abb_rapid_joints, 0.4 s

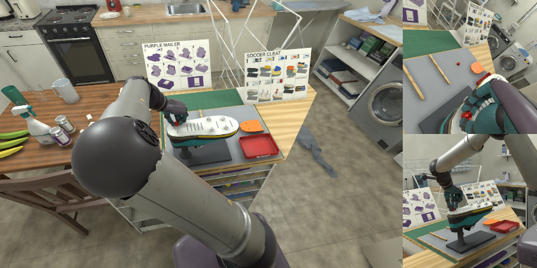R joints -60 38 -57 91 -6 63 89, 538 64 231, -1 1 -100, 25 -97 -1, 10, tips 16 32 124, 24 56 125, 6 58 125, -10 40 61, -21 40 55. Torso joints 752. Base. Camera 16 132 754, 62 -21 -76, -31 -95 0
MoveAbsJ [-59.9,37.6,-56.6,91.4,-6.4,62.8,88.6], vmax, fine, tool0;
g_MoveTo 10.1;
Set_thumb [16.4,32.2,124.5];
Set_index [23.6,56.4,125.4];
Set_middle [5.8,58.2,125.0];
Set_ring [-9.8,40.0,61.1];
Set_little [-20.9,40.2,55.1];
Set_torso [751.8];
Set_base [0.0,0.0,0.0];

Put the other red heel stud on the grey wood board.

MoveAbsJ [-51.7,17.6,-44.3,109.4,-15.6,27.2,45.3], vmax, fine, tool0;
g_MoveTo 0.0;
Set_thumb [14.7,43.7,121.2];
Set_index [22.7,52.1,123.4];
Set_middle [6.4,54.3,122.5];
Set_ring [-9.8,41.0,57.3];
Set_little [-20.8,40.4,52.4];
Set_base [0.0,-0.2,0.0];
